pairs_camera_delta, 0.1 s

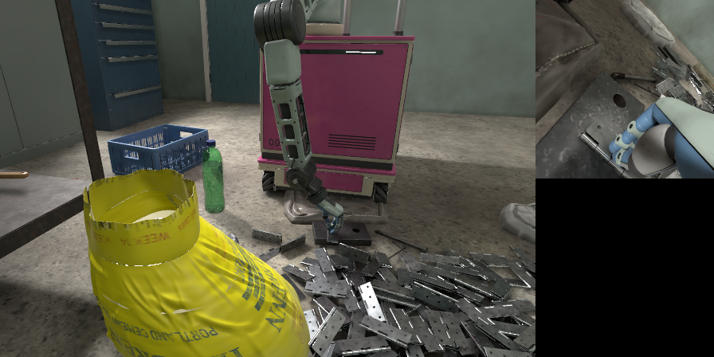R 206 160 1085, -1 93 37, 99 6 -14, 0, tips 11 37 103, 19 41 105, 3 42 105, -10 42 102, -23 44 92. Camera 599, 0 -93 -38

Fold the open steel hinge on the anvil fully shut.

position x=-4 y=-2 z=+1 rotation rx=+0.1 ry=+0.0 rz=+0.2 grip=+1 thumb thumb_x=+6 thumb_y=+32 thumb_z=-21 index index_x=-2 index_y=-18 index_z=-10 middle middle_x=+0 middle_y=-9 middle_z=-5 ring ring_x=+0 ring_y=+0 ring_z=+0 little little_x=+0 little_y=+1 little_z=+0
